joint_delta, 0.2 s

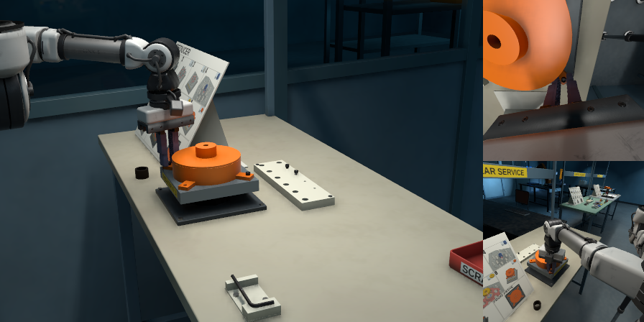R joints -96 96 93 126 -93 -84 46, 569 213 85, 0 1 -100, -97 -24 -1, 13. Torso joints 673. Base. Camera 263 -946 490, 36 87 -33, 92 -39 -3

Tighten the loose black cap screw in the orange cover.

R499500500501500500500487 B500500500
